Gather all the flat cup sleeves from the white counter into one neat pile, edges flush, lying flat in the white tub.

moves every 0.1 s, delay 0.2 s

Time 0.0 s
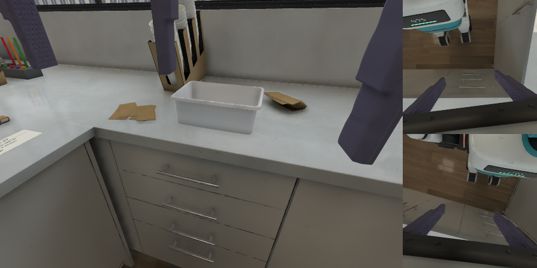C532 R539520271500600500402500517128e596479230 L472512300500600500402500517128e415474260 E510531

hold
R500498500 L500498500
R500493500e500493500 L500493500e500493500
R500486500e501484500 L500486500e499484500
R500479500e500479500 L500479500e500479500
R500475500e499479500 L500475500e502479500
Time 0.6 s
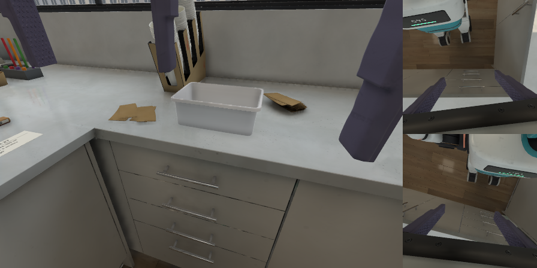C532 R539520271500600500401500517128e596480230 L472512300500600500402500517128e415475260 E510531

R500476500e498479500 L500476500e502480500
R500479500e500480500 L500479500e500480500
R500479500e500480500 L500479500e500480500
R500480500e500480500 L500480500e500480500
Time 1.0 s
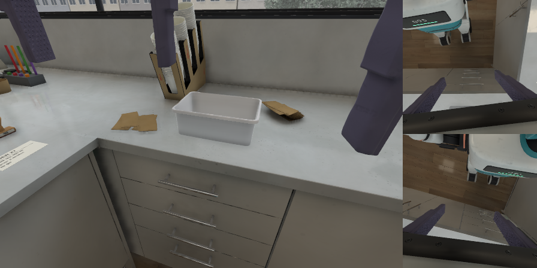C532 R539518271500600500402500517128e595480230 L472511300500600500402500517128e416475260 E510531

R500481500e500480500 L500481500e500480500
R500481500e501480500 L500481500e500480500
R500480500e500480500 L500480500e500480500
R500481500e500480500 L500480500e500480500
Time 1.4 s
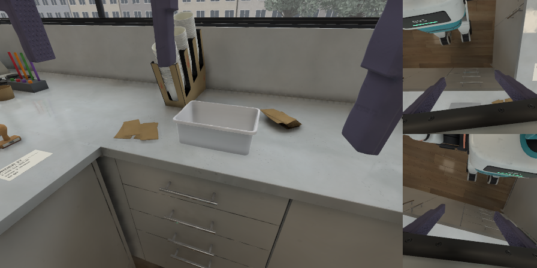C532 R539518271500600500402500517128e595479230 L472511300500600500402500517128e416474260 E510531

R500483500e501481500 L500482500e499480500
R500487500e502482500 L500487500e497481500
R500493500e502490500 L500494500e497489500
Re501498500
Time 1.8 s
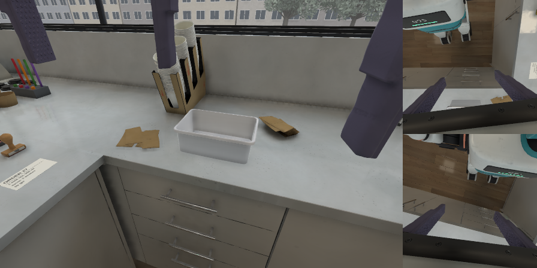C532 R539519271500600500401500517128e595480230 L472511300500600500402500517128e416475260 E510531

R500500500
hold
hold
B501500498
B504500491
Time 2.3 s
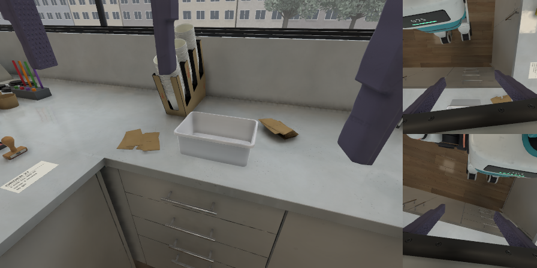C532 R539520271500600500402500517128e596479230 L472512300500600500402500517128e415474260 E510531

B510500481
B516500469
B521499459
B525499449
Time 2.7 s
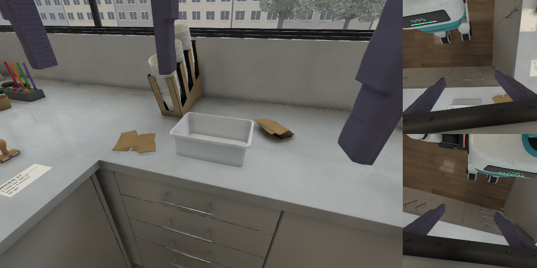C531 R539520271500600500402500517128e596479230 L472512300500600500402500517128e415474261 E510531

R501500500 L501500501 B529498441
R501500500 L501500501 B533498435
B536498430
B537498426
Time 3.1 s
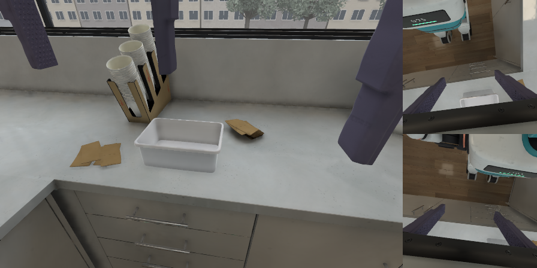C531 R539520271500600500402500517128e596479230 L472512300500600500402500517128e415474260 E510531

L501500500 B537497425
R501500499 B537497425
B537497427
B535498431
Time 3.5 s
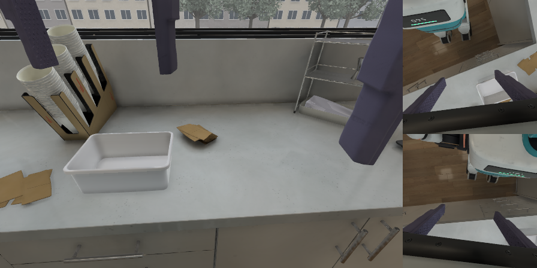C532 R539520271500600500402500517128e596479230 L472512300500600500402500517128e416474260 E510531

B532498436
B528498443
B524499451
B520499460
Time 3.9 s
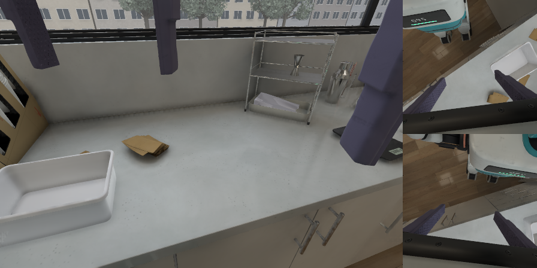C532 R539520271500600500402500517128e596480229 L472513300500600500402500517128e416474260 E510531

L498500499 B515500471
R499499500 B509500482
hold
hold
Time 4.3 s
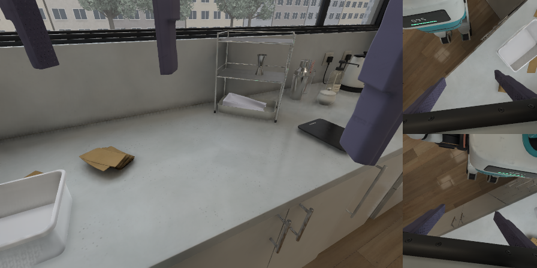C532 R539520271500600500402500517128e596480229 L472513300500600500402500517128e415474260 E510531

hold
hold
hold
hold
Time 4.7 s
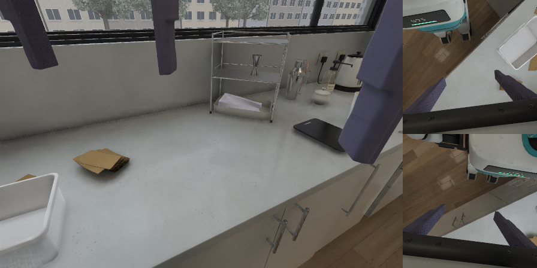C531 R539520271500600500402500517128e596479230 L472512300500600500402500517128e415474260 E510531

hold
E502500
E519502
E548506
E580510
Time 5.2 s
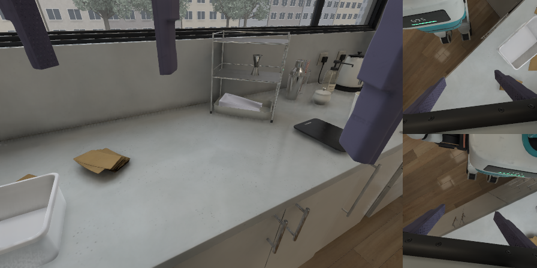C532 R539520271500600500402500518128e596479229 L472512300500600500402500518128e415474261 E510531

E601513
E605514
E589512
E558507
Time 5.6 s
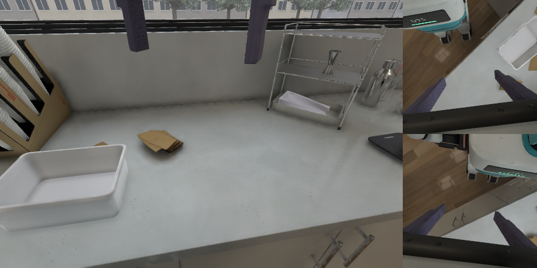C534 R552519254500600500413500550128e591478196 L499511305500600500414500550128e432473287 E530534

hold
hold
hold
hold
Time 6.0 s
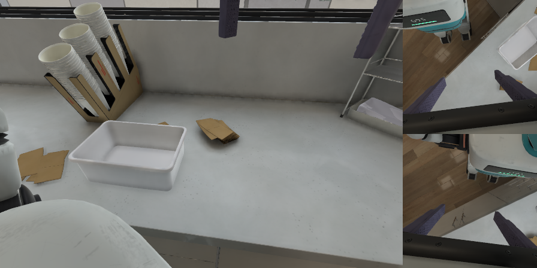C536 R557518240500600500429500570128e580478173 L518511302500600500429500570128e449472302 E545536

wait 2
L496500505500500500460e498504507
L492500512500500500460e495509516
L486501522500501500460e492514523
L479502531500501500460e487516524
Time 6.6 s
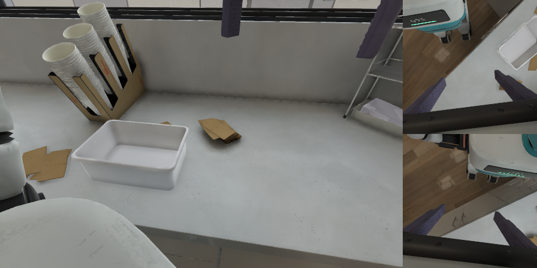C536 R557518239500600500429500571128e580478173 L518511303500600500429500571128e449473303 E545536

L472502540500502500475e479513516
L468503547e475508506
L465505550500502500500e475505501
L465506551500503500500e478505500
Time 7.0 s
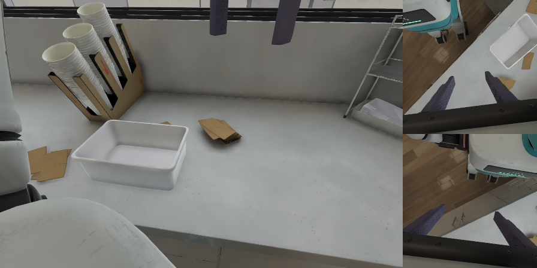C536 R557518239500600500429500571128e580478173 L509511316501600500431500572080e442479312 E545536

L465508552501503501500e482507502
L465511552501503501500e485509505
L466514551501503500500e486511508
L466516550501503500500e488514511
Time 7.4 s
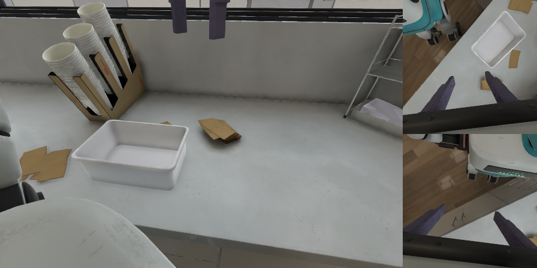C536 R557518239500600500429500571128e580478173 L494514339501600499434501575080e432482313 E545536

L466520549501503501500
L468525548501504501500
L469530547501504501500e491527520
L470534545502503500500e491531522
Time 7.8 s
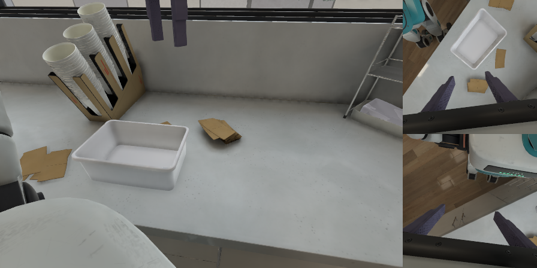C536 R557518239500600500429500571128e580478173 L478522361501600499437501578080e427489319 E545536

L473539541501503500500e491535520
L475544538501503501500e492535518
L478548534501503501500e491532513
L481552529501503500500
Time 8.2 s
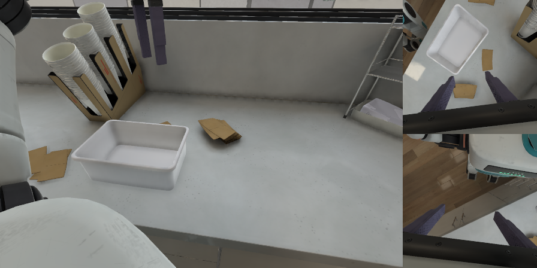C536 R557518239500600500429500571128e580478173 L465537380501600499442501581080e423503328 E545536

L485555523
L488558518501502500500
L491559514501502500500
L494558510501501500500e490528503
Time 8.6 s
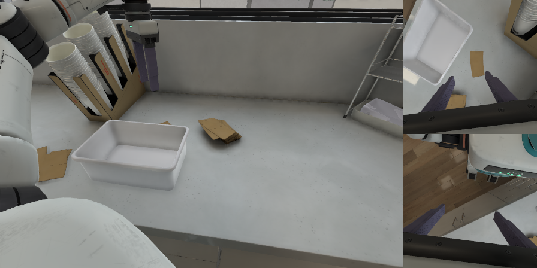C536 R557518239500600500429500571128e580478173 L456560393500600499445501584080e419516333 E545536

L497550506501501500500
L498540503
L499528501
L500518500e496509499
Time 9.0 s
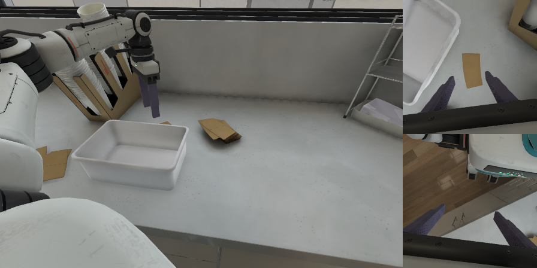C536 R557518239500600500429500571128e580478173 L453585398499600499447500585080e416527334 E545536

L500508500e498507500
hold
hold
hold
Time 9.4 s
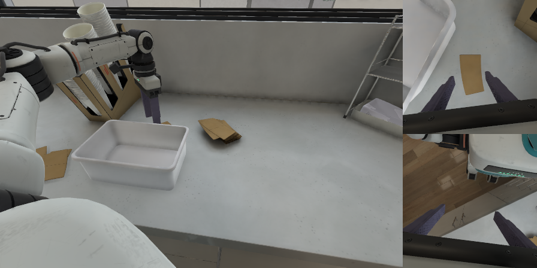C536 R557518239500600500429500571128e580478173 L453594398500600500447500585080e414531334 E545536

L501501500500501500500
L501503501
L501504502
L501504503
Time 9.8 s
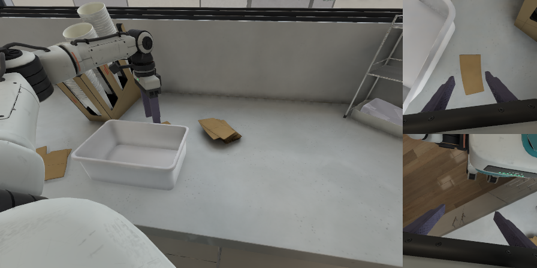C536 R557518239500600500429500571128e580478173 L453594398500600500448500585080e414531334 E545536

L502504503
L502504502500501500500
L501504502
L500504502
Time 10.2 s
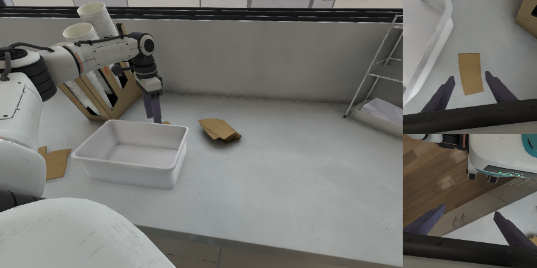C536 R557518239500600500429500571128e579478173 L454596399500600500448500586080e415531335 E545536

L501505501
L501505501
L501505501
L501505501500501500500
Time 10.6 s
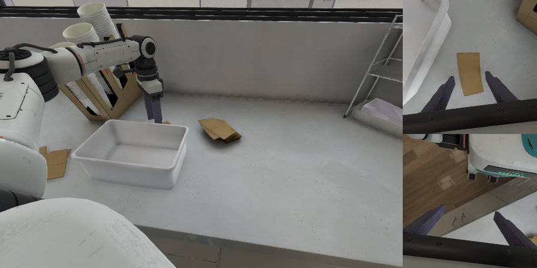C536 R557518239500600500429500571128e580478173 L454598400500600500449500586080e416531335 E545536

L500504501
L500504501
L500505500
L500505500
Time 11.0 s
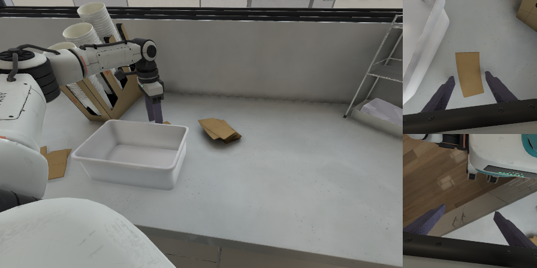C536 R557518239500600500429500571128e580478173 L454600400500600500450500586080e417532336 E545536

L500505500
L500505500
L500505500
L500505500
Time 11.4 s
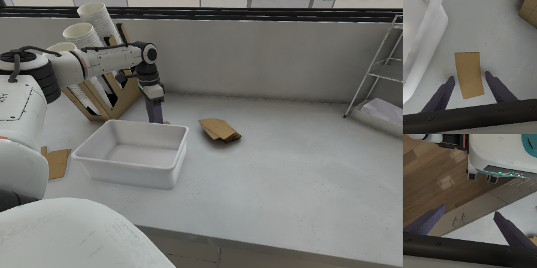C536 R557518239500600500429500571128e580478173 L454603401500600500450500586080e417532336 E545536

L500506500
L500506500
L500500500
hold
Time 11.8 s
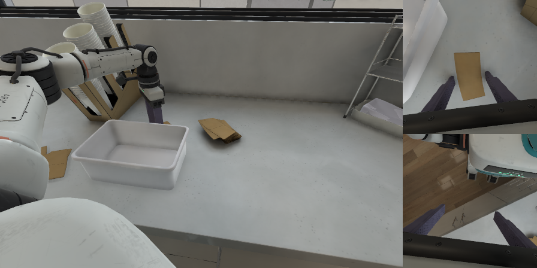C536 R557518239500600500429500571128e580478173 L454604401500600500450500586080e417533336 E545536

hold
hold
hold
hold
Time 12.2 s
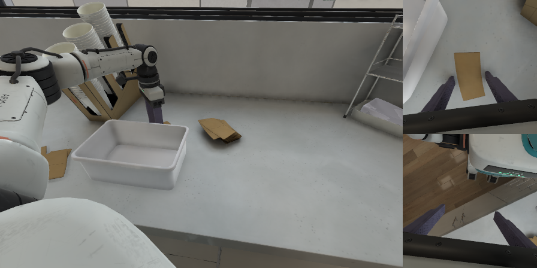C536 R557518239500600500429500571128e580478173 L454604401500600500450500586080e417533336 E545536

hold
L500501500500500500482
hold
hold
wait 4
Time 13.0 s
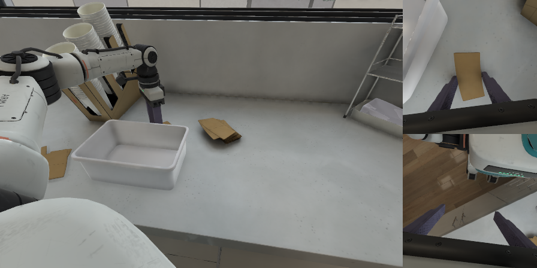C536 R557518239500600500429500571128e580478173 L454604401500600500450500586064e417533336 E545536

L499498500
L499494500
L501489501
L501486500
L500490500
hold
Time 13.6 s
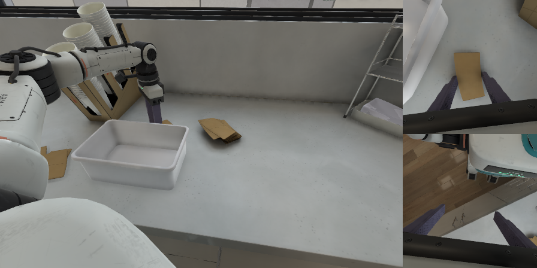C536 R557518239500600500429500571128e580478173 L454602401500600500450500586064e417532336 E545536

hold
hold
L502495500500503500500
L504490499500508500500
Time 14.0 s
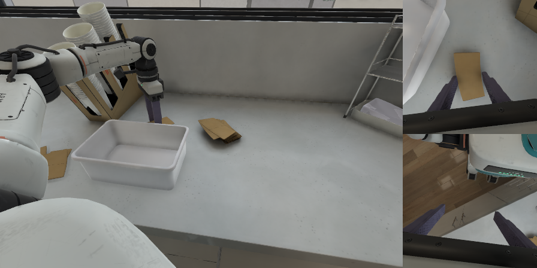C536 R557518239500600500429500571128e580478173 L454599401500600500450500586064e417532336 E545536

L511486498500514500500
L519485497500519500500
L530485496500525500500
L538486495500529500500
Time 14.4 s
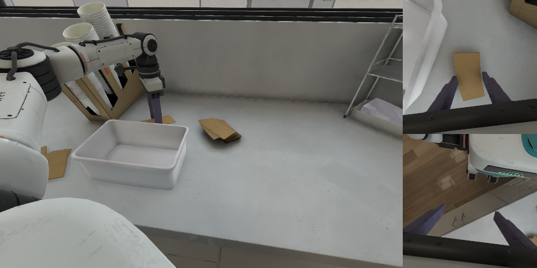C536 R557518239500600500429500571128e580478173 L457595400500600500461500592064e418531336 E545536

L544489493500531500500e525487507
L548492493500532500500
L549494493500532500500
L549497492500532500500
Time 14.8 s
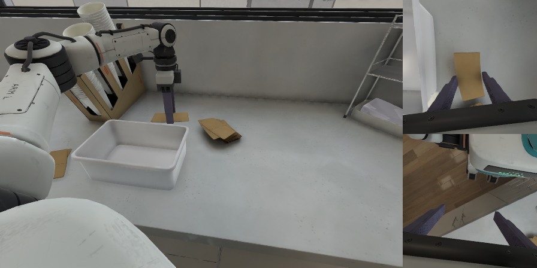C536 R557518239500600500429500571128e580478173 L473589398500600500503500600064e427526339 E545536

L549499493500533499500
L548501493500533499500
L545503493500532500500e535499502
L540505494500530500500e534500501
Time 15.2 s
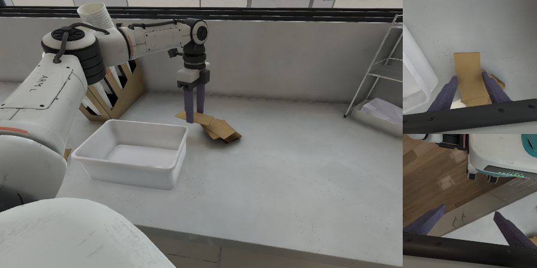C536 R557518239500600500429500571128e579478173 L495587394500600500551500586064e442524342 E545536

L531507496500526499500e525502500
L521508498500521499500
L510508499500514499500
L503508499500507500500
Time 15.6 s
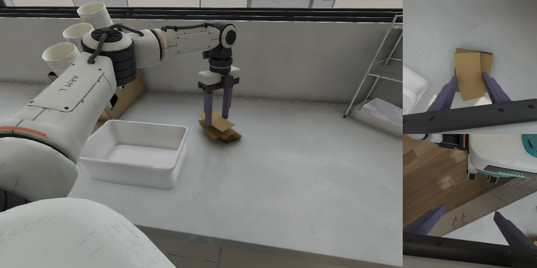C536 R557518239500600500429500571128e579478173 L512590392499600500584501554064e456524342 E545536

L501505500501502500500
hold
hold
hold
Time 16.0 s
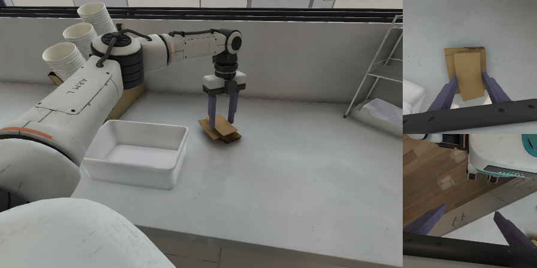C536 R557518239500600500429500571128e580478173 L515593391500600500591500542064e459526342 E545536

hold
L499502500
L499504500
L500506500
L500506500
